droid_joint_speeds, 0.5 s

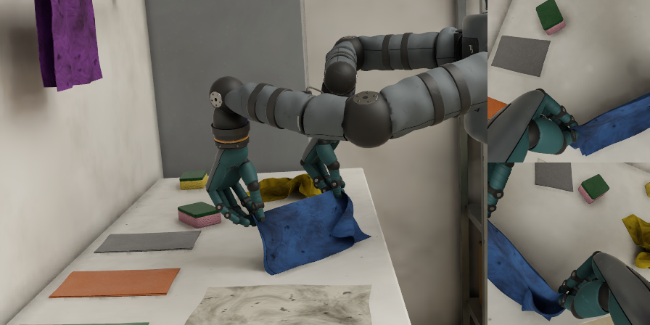R joints 92 27 -98 115 77 -88 125, 372 -29 87, -31 27 -91, 75 -53 -41, 0, tips 15 38 125, 22 50 126, 4 49 125, -13 47 122, -27 49 109. L joints 73 20 -62 60 72 -93 -5, 507 105 87, -43 25 -87, -62 62 48, 0, tips 16 -41 124, 22 -54 127, 4 -51 125, -13 -47 121, -28 -49 109. Torso joints 774. Camera 380 1201 401, 13 -97 -19, -99 -11 -8

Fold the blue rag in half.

[0.10, -0.18, -0.10, -0.09, -0.03, -0.07, -0.50, 1.00, 0.000, 0.000, 0.000, 0.000, 0.000, 0.000, 0.000, 0.000, 0.000, 0.000, 0.000, 0.000, 0.000, 0.000, 0.000, 0.02, -0.03, 0.01, -0.07, 0.01, -0.01, -0.02, 1.00, 0.000, 0.000, 0.000, 0.000, 0.000, 0.000, 0.000, 0.000, 0.000, 0.000, 0.000, 0.000, 0.000, 0.000, 0.000, -0.003]
